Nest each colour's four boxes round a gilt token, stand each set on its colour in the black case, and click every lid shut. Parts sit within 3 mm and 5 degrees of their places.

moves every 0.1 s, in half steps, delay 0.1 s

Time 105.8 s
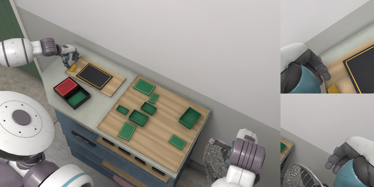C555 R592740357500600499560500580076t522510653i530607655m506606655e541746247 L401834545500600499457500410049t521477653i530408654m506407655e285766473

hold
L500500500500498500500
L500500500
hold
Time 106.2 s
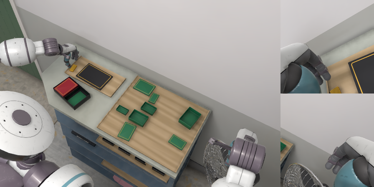C555 R592740357500600500560500580076t522510653i530607655m506606655e541746247 L401834546500600500462500407049t521477653i530408654m506407655e286766474

L500504500
L500520500500498500500
L503534500
L503540500502498501500
L502536501
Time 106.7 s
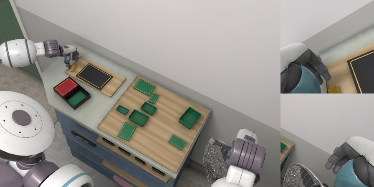C555 R592740357500600500560500580076t522510653i530607655m506606655e541746247 L401839546500600500463500407049t521477653i530408654m506407655e287768474

L500530500500498500500
L500520500
L500508500
hold
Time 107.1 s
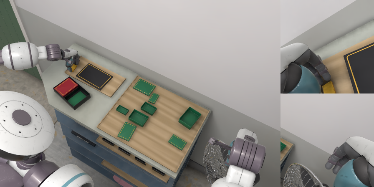C555 R592740357500600500560500580076t522510653i530607655m506606655e541746247 L402845546500600500464500407049t521477653i530408654m506407655e287769475

hold
L500502500
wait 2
Lt500495500i500503500m500504500
Lt500491500i500506500m500508500
Lt500488500i500509500m500510500
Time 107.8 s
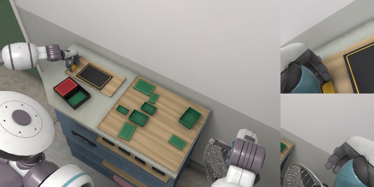C555 R592740357500600500560500580076t522510653i530607655m506606655e541746247 L402845546500600500464500407044t521474654i530410654m506410655e287769475

Lt500487499i500499500m500500499
Lt501488499
Lt501496499i500502500m500504499
Lt501495498i500508499m500509499
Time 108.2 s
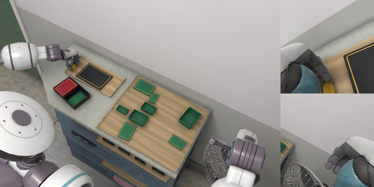C555 R592740357500600500560500580076t522510653i530607655m506606655e541746247 L402844546500600500464500407035t521466654i530411655m506409655e287769475

Lt501491497i500511498m500510498
hold
hold
L498502499e502494501
L498498499e502494501
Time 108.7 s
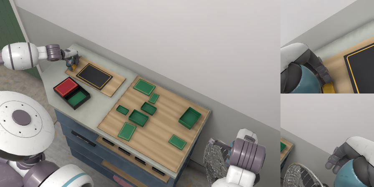C555 R592740357500600500560500580076t522510653i530607655m506606655e541746247 L402844546500600500464500407034t521469653i530415654m505412655e287769475

L500486500e500494500
L501470498e498494499
L508444494500504500500e493488496
L516434485500512500500e494482498
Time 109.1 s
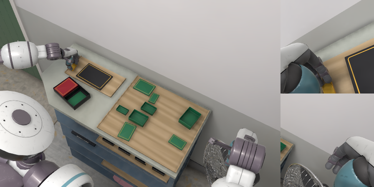C555 R592740357500600500560500580076t522510653i530607655m506606655e541746247 L402840546500600500464500407034t521469653i530416654m505412655e287767475

L536448467500522500500
L553472453500530500500
L561492447500536500500
L561502444498538499500
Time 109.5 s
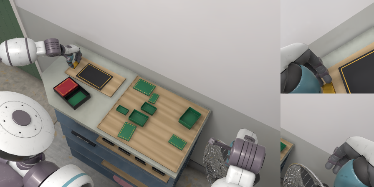C555 R592740357500600500560500580076t522510653i530607655m506606655e541746247 L410830538500600501448501415034t521469653i530416654m505412655e288766476

L561504444497536500500
L560502446498536499500
L560502446498536499500
L558502444498536499500e531498519
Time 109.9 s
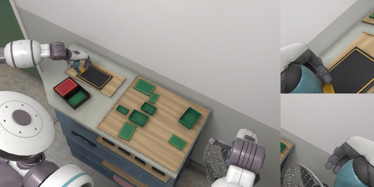C555 R592740357500600499560500580076t522510653i530607655m506606655e541746247 L424831525500600501426500433034t521469653i530416654m505412655e293767479

L561502444498538499500
L560502446500538500500
L561506444500536500500
L561504444498536499500
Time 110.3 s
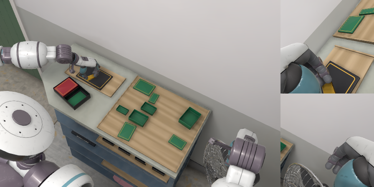C555 R592740357500600499560500580076t522510653i530607655m506606655e541746247 L437831513499600501410500456034t521469653i530416654m505412655e301768484

L560502446497536500500e546502523
L560500446498536499500e549500523
L560500446498536499500e551502523
L560504446500536500500e554506523
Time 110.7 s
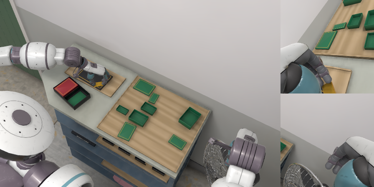C555 R592740357500600499560500580076t522510653i530607655m506606655e541746247 L450832501500600501402500482034t521469653i530416654m505412655e312769489

L561502447500536500500e560510522
L561502444497536500500e566508522
L561502444497536500500e567508520
L560502446500536500500e571510518
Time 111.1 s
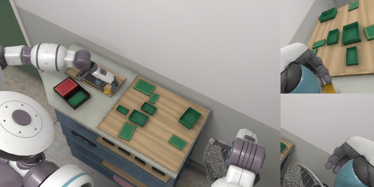C555 R592740357500600499560500580076t522510653i530607655m506606655e541746247 L463832488499600500401499510034t521469653i530416654m505412655e326770494

L560504446500536500500e568512516
L558504444498536499500e575510514
L557502449498534499500
L552502452500532500500
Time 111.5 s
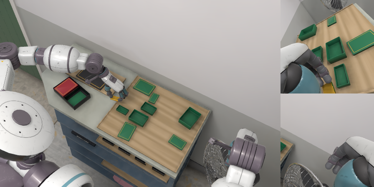C555 R592740357500600499560501580076t522510653i530607655m506606655e541746247 L476833476500600500407500537034t521469653i530416654m505412655e343773497

L541500461500526500500
L528500474498518499500
L513500488
hold
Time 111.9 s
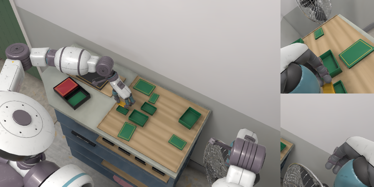C555 R593740357500600499560500580076t522510653i530607655m506606655e541746247 L484833469500600500415500552034t521469653i530416654m505412655e352775498

L500500500500500500500
hold
L500502500
L497514495500496500500
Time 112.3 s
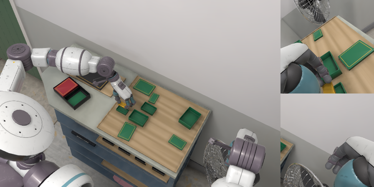C555 R592740357500600500560500580076t522510653i530607655m506606655e541746247 L484833469500600500415500553034t521469653i530416654m505412655e352775498

L493528489500494500500
L492534491e493504499
L494532495500498500500e496506499
L498526499
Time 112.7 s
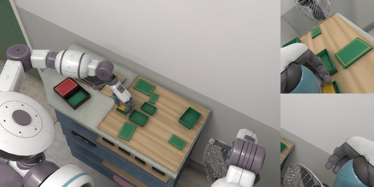C555 R592740357500600500560500580076t522510653i530607655m506606655e541746247 L483840467500600500413500550034t521469653i530416654m505412655e350777497

L500520500
L500508500
hold
L500500500
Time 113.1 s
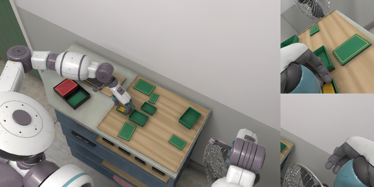C555 R592740357500600500560500580076t522510653i530607655m506606655e541746247 L483842467500600500413500550034t521469653i530416654m505412655e350778497

hold
Lt498507500i500497500m500496500
Lt499508500
Lt499510500i499497499m500496499
Lt499506500i500496500m500496500
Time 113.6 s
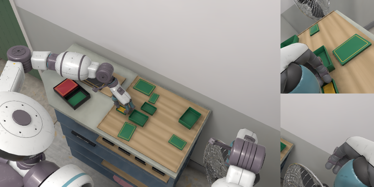C555 R592740357500600500560500580076t522510653i530607655m506606655e541746247 L483842467500600500413500550043t520475653i530414654m505410655e350778497

Lt500501500i500495500m500495500
Lt500498500i501496501
hold
Lt500498500
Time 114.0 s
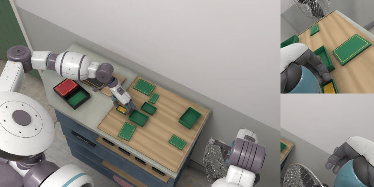C555 R592740357500600500560500580076t522510653i530607655m506606655e541746247 L483842467500600500413500550050t520477653i530408654m505404655e350778497

hold
hold
L503482500t502496500i500503500m500504500
L506464502t502495500i500504500m500505500
L523452509500498500500i500504500m500505500
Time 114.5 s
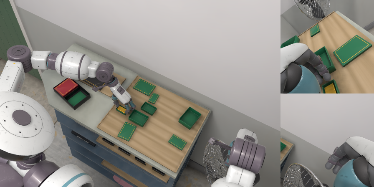C555 R592740357500600500560500580076t522510653i530607655m506606655e541746247 L484838467500600500413500550043t521473653i530411654m505408655e351777497

L544454519i500503500m500505500e541476504
L566472530501498498500t500498500m500501500e561484502
L583494539t501488498i500507499m500503499e574498500
L587508540503496500500t500499500i499500500m500501500
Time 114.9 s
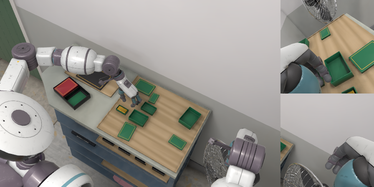C555 R592740357500600499560500580076t522510653i530607655m506606655e541746247 L497832473500600500413500549034t522467653i530415654m505411654e363774498

L587506540t500503500i500498500m500502500
L584504540501496498500
L583506539503496497500e577504487
L579506536t500501500e574502484
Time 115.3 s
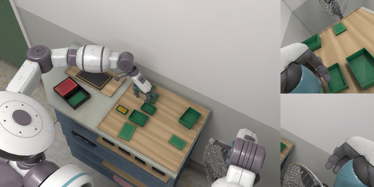C555 R592740357500600499560500580076t522510653i530607655m506606655e541746247 L515833482500600501411500546036t522470653i530414654m506413654e381776495

L572504533503498497500e570502483
L555506525e554504486
L538504520
L519502508
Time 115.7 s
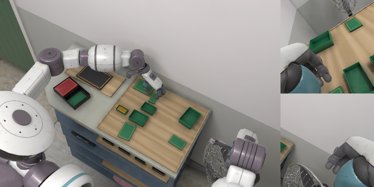C555 R593740357500600499560501580076t522510653i530607655m506606655e541746247 L528834488501600501411501545037t522470653i530413654m506413654e394777492

hold
hold
hold
L500520503
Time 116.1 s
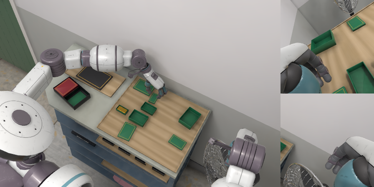C555 R592740357500600500560500580076t522510653i530607655m506606655e541746247 L529834488502600502411501545037t522470653i530413654m506413654e394777492

L500538503
L500544500
L502538501501498498500
L499530502e500508500
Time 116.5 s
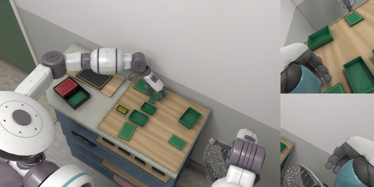C555 R593740357500600500560500580076t522510653i530607655m506606655e541746247 L529843488502600502411501545037t522470653i530413654m506413654e394781491

L499520502
L500508500500500500500
hold
hold
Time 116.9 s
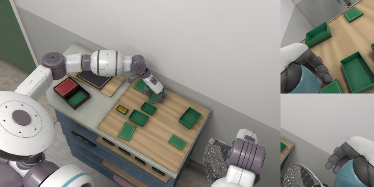C555 R592740357500600500560500580076t522510653i530607655m506606655e541746247 L529845488502600502411501545037t521470653i530413654m505413654e394782491

hold
Lt500497500i500502500m500503500
Lt500496500i500504500m500505500
Lt500496500
Lt500501500i500499500m501500500
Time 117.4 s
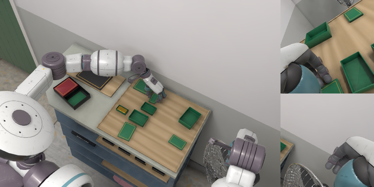C555 R592740357500600500560500580076t522510653i530607655m506606655e541746247 L529845488502600502411501545030t522468653i530416654m506417654e394782491

Lt500497500i500501500m501500500
Lt500494499i500503500m500501500
hold
Lt500495499i500503499m500503499
Lt500495499i500504499m500503499
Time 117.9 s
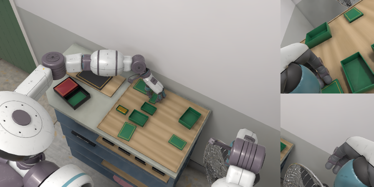C555 R592740357500600500560500580076t522510653i530607655m506606655e541746247 L529845488502600502411501545024t521463652i530419654m506418654e394782491

Lt501495499
Lt501495499i500503500m500503500
Lt501494499
L500500500t501493498i500503499m500504499
L500492500
L500480500t501492498
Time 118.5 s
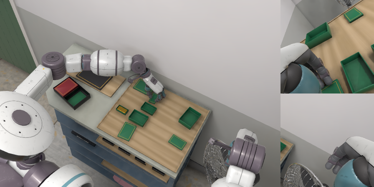C555 R592740357500600500560500580076t522510653i530607655m506606655e541746247 L529844488502600502411501545022t522462652i530421654m506418655e394781491

L497458500500498500500
L494434498500494500500
L485434493500486500500e476456513
L472458487502474501500e456456518
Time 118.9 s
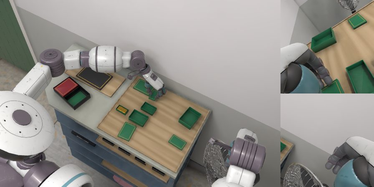C555 R593740357500600500560500580076t522510653i530607655m506606655e541746247 L527833488502600502408501540022t522462652i530421654m506418655e391775493

L460482485500466500500e445466519
L459496483498464499500e443476514
L459500483498464499500e448476511
L460502482500466500500e455476509
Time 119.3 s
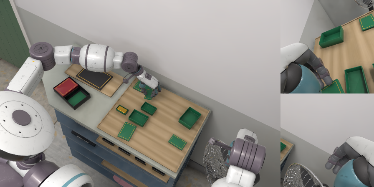C555 R592739357500600500560500580076t522510653i530607655m506606655e541746247 L519830484501600503401501514022t522462652i530421654m506418655e379768496

L460504482500466500500
L460500482500464500500
L460500482499464502500
L459502483499464502500
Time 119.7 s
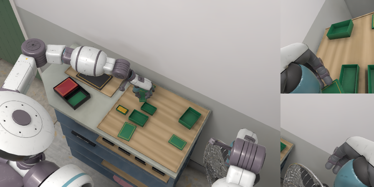C555 R592740357500600500560500580076t522510653i530607655m506606655e541747247 L510831480501600503401501487022t522462652i530421654m506418655e371765498

L460504485500464500500e477498502
L462504483500464500500e480496502
L462502480500464500500
L460502482502464501500
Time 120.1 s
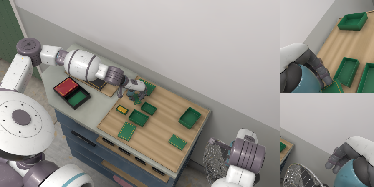C555 R592740357500600500560500580076t522510653i530607655m506606655e541746247 L501831477500600503408501461022t522462652i530421654m506418655e365766498

L459502483502464501500
L462500483500464500500
L462500483499464502500e500498500
L460502482500464503500e504496501
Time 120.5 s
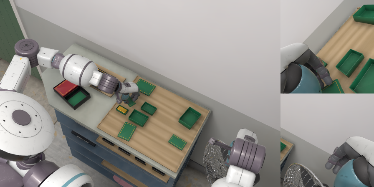C555 R592740357500600500560500580076t522510653i530607655m506606655e541746247 L492832473500600502422501437022t522462652i530421654m506418655e363767498

L462502483502466501500e506502500
L463502484502468501500e506504500
L469500487500472503500
L478502489500480503500
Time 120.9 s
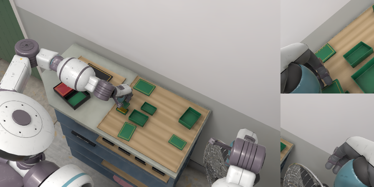C555 R592740357500600500560500580076t522510653i530607655m506606655e541746247 L484832470499600503440502420022t522462652i530421654m506418655e364768498

L487500494500488503500
hold
hold
hold
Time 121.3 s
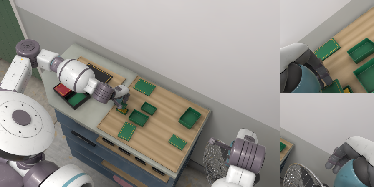C555 R592740357500600500560500580076t522510653i530607655m506606655e541746247 L482832469498600503444501417022t522462652i530421654m506418655e365768498

L508518494
L515536489
L513540490e518520497
L508534494e513514498
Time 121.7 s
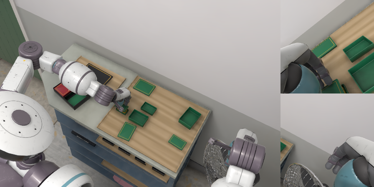C555 R593740357500600499560500580076t522510653i530607655m506606655e541746247 L484838467498600503444501417022t522462652i530421654m506418655e368771498

L503530497e507514498
L498528499e501514498
L500522500
L500522500
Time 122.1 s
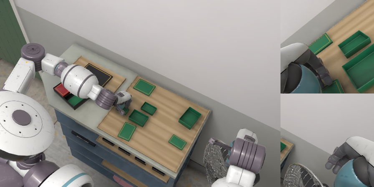C555 R592739357500600500560500580076t522510653i530607655m506606655e541746247 L485843467498600503444501417022t522462652i530421653m506418655e369774497

L500532500
L500538500
L499540502
L499538502
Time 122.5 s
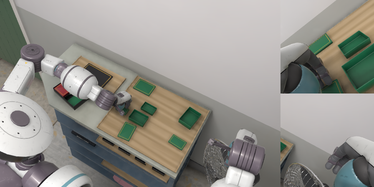C555 R592739356500600500560500580076t522510653i530607655m506606655e541747247 L485843467499600503444502417022t521462652i530421653m506418654e369775497

L499530502
L499522502
L499514502
L500508500e499496502
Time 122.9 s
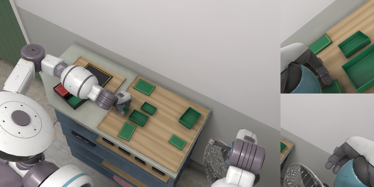C555 R592740356500600500560500580076t522510653i530607655m506606655e541747247 L485843467498600503444501417022t521462652i530421653m506418654e369775497

L500504500
L500502500
L500496500
L500488500
